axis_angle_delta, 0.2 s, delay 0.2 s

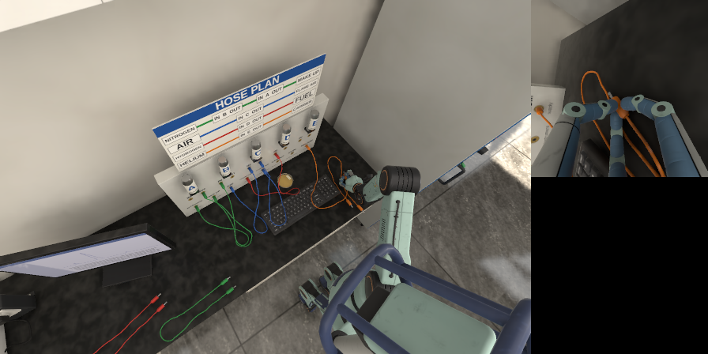R 453 -354 13, 69 -32 -65, -59 28 -76, 9, tips 0 -11 143, 12 4 143, -14 2 143. Base. Camera 166 381 1216, 39 -25 -89, -53 -85 1

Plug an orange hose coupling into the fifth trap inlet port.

position: 0.0 0.0 -0.5; rotation: -0.21 0.97 -0.12 0.2; gripper: 0.0; thumb: 0.0 0.3 -0.1; index: -0.8 -0.1 -0.4; middle: 1.1 -0.1 -0.4
base: 0.0 0.0 0.0
